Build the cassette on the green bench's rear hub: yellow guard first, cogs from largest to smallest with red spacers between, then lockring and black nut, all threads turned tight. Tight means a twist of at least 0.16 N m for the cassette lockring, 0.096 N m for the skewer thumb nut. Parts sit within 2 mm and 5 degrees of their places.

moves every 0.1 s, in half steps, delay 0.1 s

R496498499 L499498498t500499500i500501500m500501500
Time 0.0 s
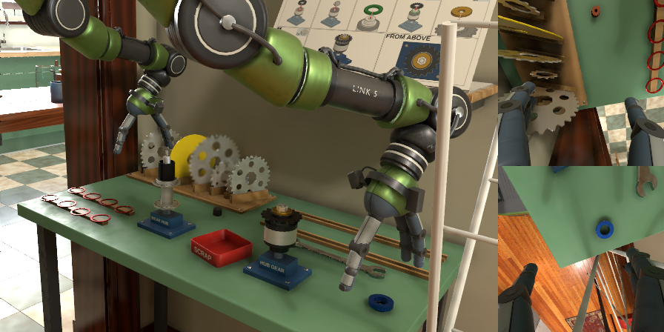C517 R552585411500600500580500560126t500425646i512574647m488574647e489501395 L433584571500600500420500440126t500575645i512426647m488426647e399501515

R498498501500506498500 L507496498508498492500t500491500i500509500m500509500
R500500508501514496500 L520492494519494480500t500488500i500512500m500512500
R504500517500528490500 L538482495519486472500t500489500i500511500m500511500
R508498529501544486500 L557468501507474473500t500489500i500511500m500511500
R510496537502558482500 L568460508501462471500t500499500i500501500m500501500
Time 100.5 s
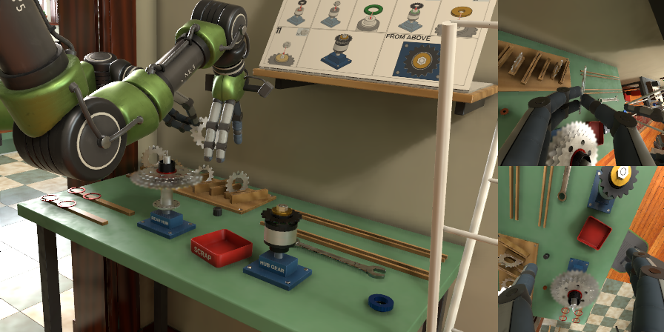C517 R492559480500600500473500404126t500425646i512574647m488574647e447536395 L468558525579561507552439440000t500506644i512493646m488494646e368545460

L432502406438490469500
L436504408437490471500
L440510416443490474500
L448522426448492477500
L465538448465496483500
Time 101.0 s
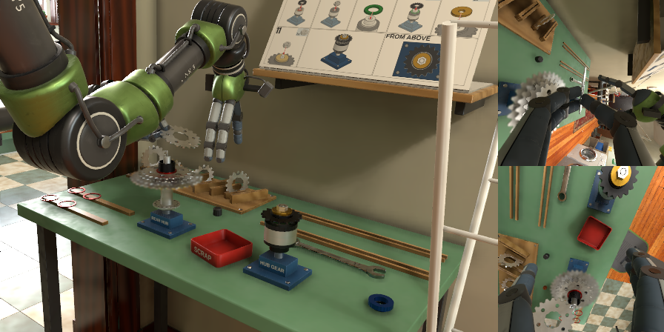C517 R492559480500600500473500404126t500425646i512574647m488574647e447536395 L455558505591540491538410479000t500506644i512493646m488494646e355546439

L480552471480498491500
L492548490
L497538497
L499520498
hold
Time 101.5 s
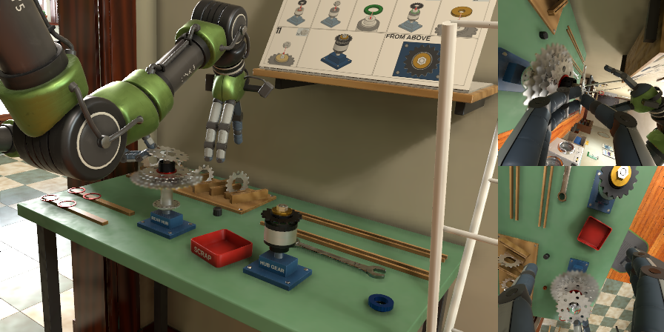C517 R492559481500600500473500404126t500425646i512574647m488574647e447536395 L450567499594531487531405496000t500506644i512493646m488494646e352545433

hold
Lt500482490i500517491
hold
L500498500
L500500500500498498500
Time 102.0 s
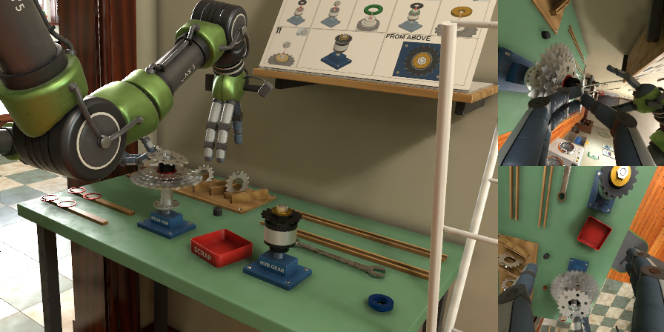C517 R492559480500600500473500404126t500425646i512574647m488574647e447536395 L450568498594531487531405495000t500506644i512494646m488494646e352545433

L500506500500494498500
L499510498502494499500
L499510498
L499508498
L496504499
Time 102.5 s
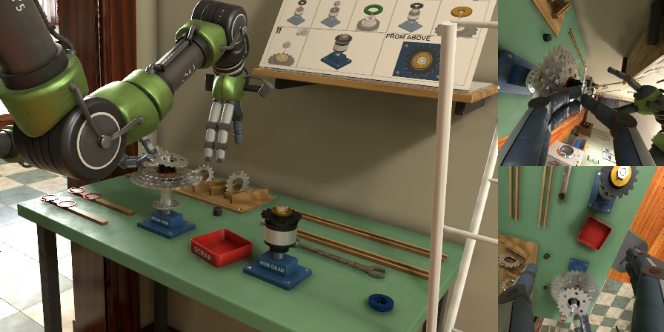C517 R492559480500600500473500404126t500425646i512574647m488574647e447536395 L450570499595531490530405495000t500507644i512494646m488494646e352545433

L494502499500500502500
hold
L497500497501500506500
L497502497502500509500
L499502498501500513500
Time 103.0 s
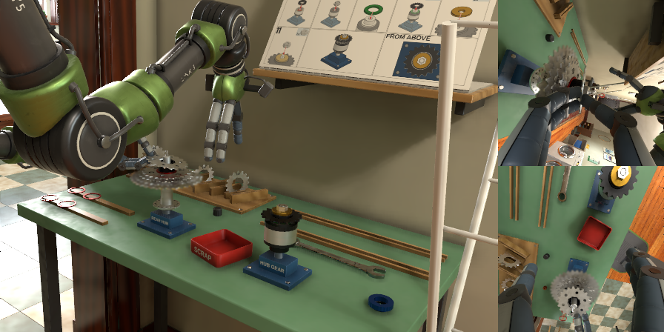C517 R492559480500600500473500404126t500425646i512574647m488574647e447536395 L449571499594532490532405496000t500507644i512494646m488494646e352545432

L499504498503500515500
L500504498503500515500
L499504498501500513500
L499502498500500508500
hold
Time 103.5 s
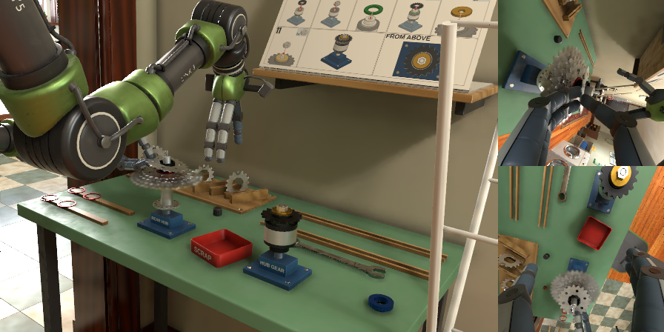C517 R492559480500600500473500404126t500425646i512574647m488574647e447536395 L449572499590542490541409494000t500506644i512494646m488494646e351544432

L500498500501498502500
hold
hold
L499500498500500500500
hold
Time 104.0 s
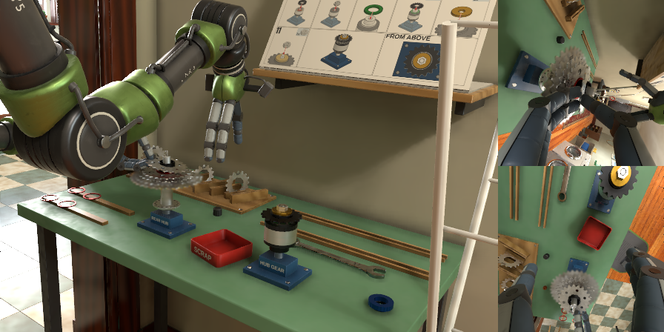C517 R492559480500600500473500404126t500425646i512574647m488574647e447536395 L449572499590544491543410494000t500506644i512494646m488494646e351544431

L500500498501500506500
L500500498503500515500
L500500498503500523500t500483491m500517491
L502502499503500530500
L502502499504500528500
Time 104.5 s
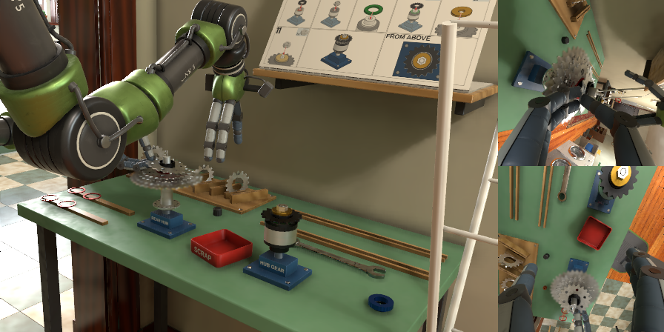C517 R492559480500600500473500404126t500425646i512574647m488574647e447536395 L450573499585552491551414494000t500506644i512494646m488494646e350544431

L502500499503500521500t500487494i500513494m500513494
L502498499t500496498i500505498m500505498
L505494497501500506500t500501500i500499500m500499500
L499492498502500517500t500503500i500499499m500499499
L492490498503502532500t500504500i500498499m500498499
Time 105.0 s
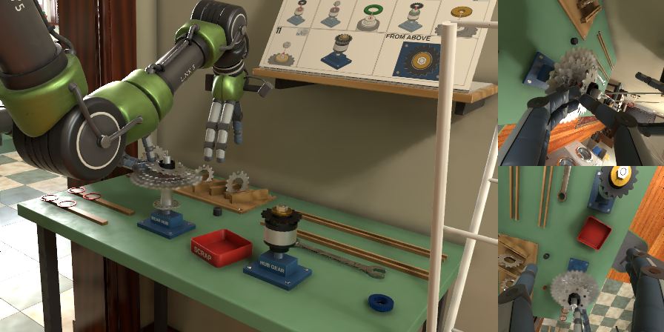C517 R492559480500600500473500404126t500425646i512574647m488574647e447536395 L450573499578562492562422493000t500507644i512491647m488491647e350544431

L488494499504502544500t500505500i500497499m500497499
L485498501505500548500
L487504501505498548500t500501500i500497500m500497500
L490506500505498547500t500501500
L492496500507500541500t500502501
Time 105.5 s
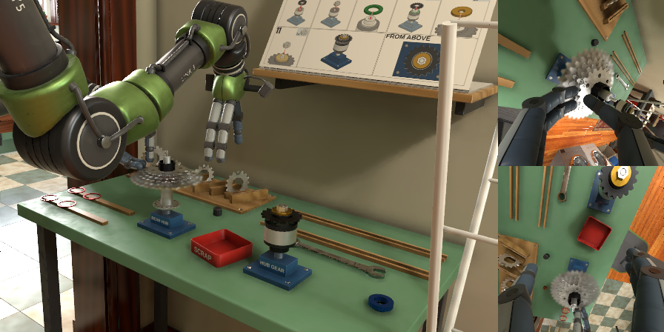C517 R492559480500600500473500404126t500425646i512574647m488574647e447536395 L447573499554584493583445491008t500512644i512488646m488487646e351545435

L492486500506500534500t500507501i500494500m500495500
L488486505503496523500t500515501i500486500m500487500
L480494514501490515500t500520501i500481500m500481500
L464506528500480510500
L448516545499470512500
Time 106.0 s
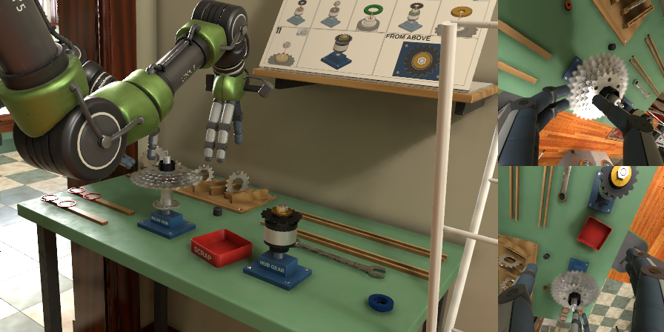C517 R492559480500600500473500404126t500425646i512574647m488574647e447536395 L444572501536593497593464493039t500529645i512473646m488473646e353546439

L437532557498462518500i500496500m500496500
L429544565497458522500
L426554569494456523500
L426560569494454523500
L426562569492454523500
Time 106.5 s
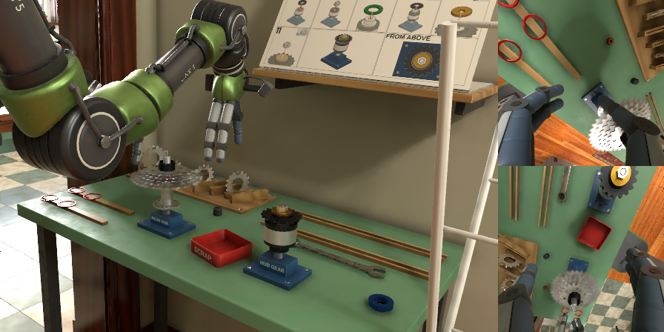C517 R492559480500600500473500404126t500425646i512574647m488574647e447536395 L430581514523597502595477521050t500534645i512467646m488467646e353545438

L428562567494456523500
L431558564494460523500
L437554559495464521500
L445544549496468518500
L455536541497474514500
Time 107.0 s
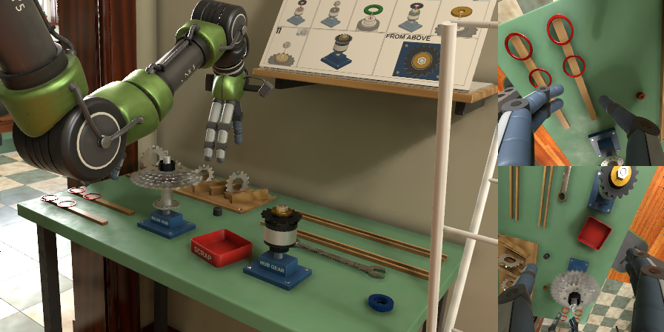C517 R492559480500600500473500404126t500425646i512574647m488574647e447536395 L414594528506600501586494550050t500534645i512467646m488467646e356546441

L469524527498482510500
L479516518498488508500
hold
hold
hold
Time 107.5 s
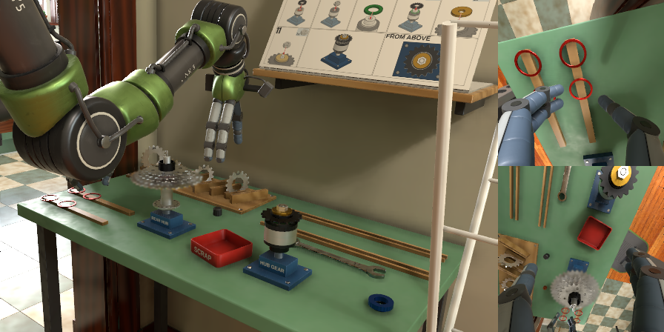C517 R492559481500600500473500404126t500425646i512574647m488574647e447536395 L409599534500600499580500560050t500534645i512467646m488467646e358546445

hold
L499510498502494500500
L497522497502488500500
L497532495502486500500
L497532495502488500500
L499528496
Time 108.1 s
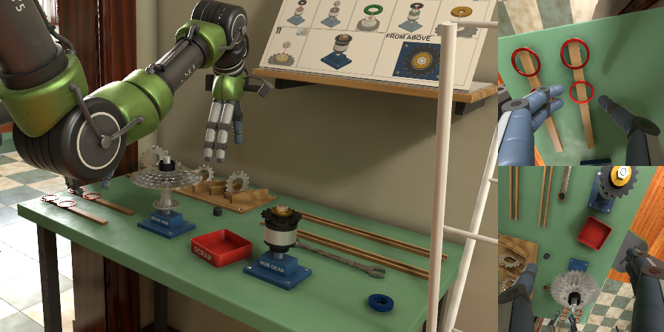C517 R492559480500600500473500404126t500425646i512574647m488574647e447536395 L408602534500600500577500564050t500534645i512467646m488467646e358546444

L499524498
hold
hold
hold
Lt500495500i500504500m500504500
hold
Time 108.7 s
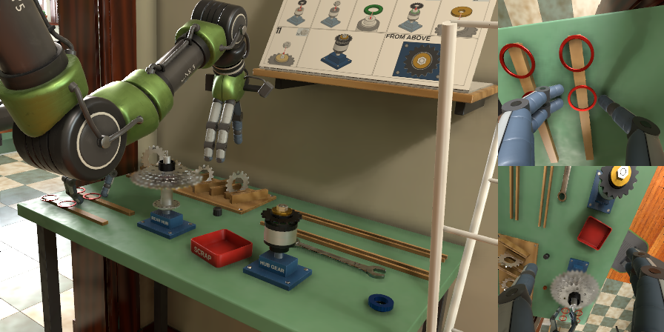C517 R492559480500600500473500404126t500425646i512574647m488574647e447536395 L408607533500600501575500566050t500534645i512467646m488467646e358546443

Lt500495500i500504500m500504500
Lt500495500i500504500m500504500
Lt500495500i500504500m500504500
Lt500495500i500504500m500504500
Lt500495500i500504500m500504500
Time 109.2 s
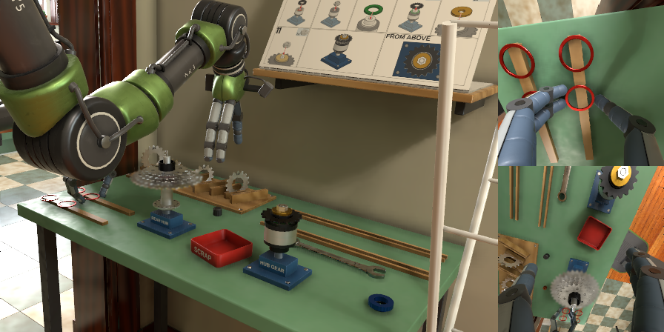C517 R492559480500600500473500404126t500425646i512574647m488574647e447536395 L408607533500600501575500566039t500528645i512472646m488471646e358546443

Lt500499500i500500501m500499500
L499502498t500496499i500502500m500502500
Lt500493498i500505499m500505499
L499496498
L499484498t500493498i500505499
L503468495m500505499
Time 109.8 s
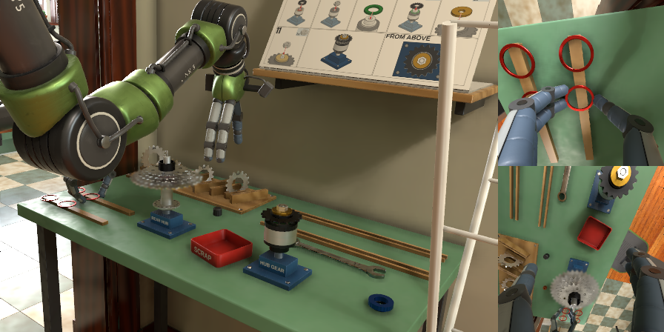C517 R492559480500600500473500404126t500425646i512574647m488574647e447536395 L408607533500600501575500566036t500526645i512473647m488473646e358546443

L511452488500504498500
L528442476500510498500
L548434462500520498500
L565430450500526498500
L578428442500530498500
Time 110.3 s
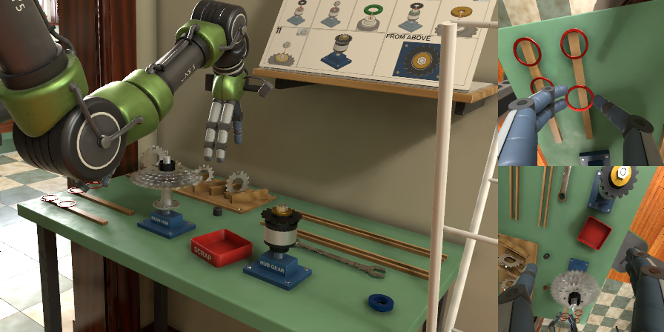C517 R492559480500600500473500404126t500425646i512574647m488574647e447536395 L413597530500600501578499562036t500526645i512473647m488473646e357546443

L580426439500530498500
L581424437502532499500
L581424437503532497500
L581424437501532496500
L581424437501530496500
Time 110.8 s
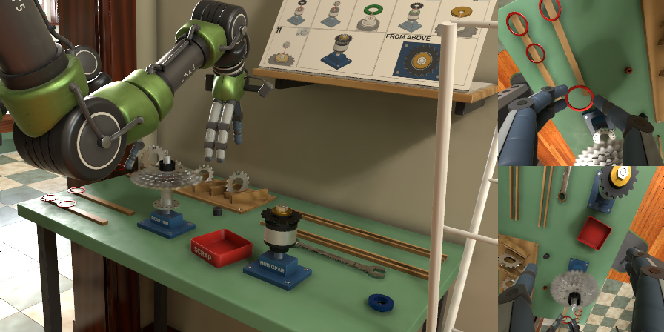C517 R492559480500600500473500404126t500425646i512574647m488574647e447536395 L430581518502600503590497543036t500526645i512473647m488473646e358546445

L581424437500530498500
L583428438500530498500
L585438438500530500500
L580454439497528503500
L573478445496524507500
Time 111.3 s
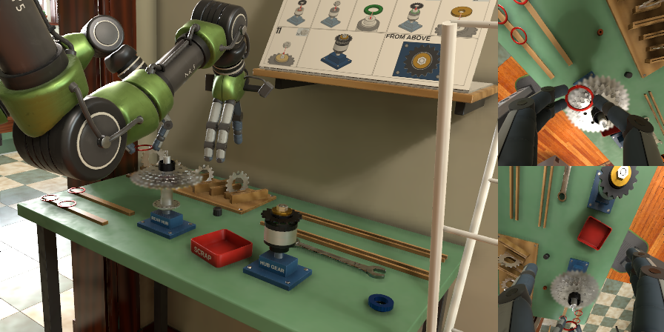C517 R492559480500600500473500404126t500425646i512574647m488574647e447536395 L448566505504600503598496521036t500526645i512473647m488473646e366546452

L555504458494518507500
L533530473497512503500
L514538485498506501500
L503536495
L499524498
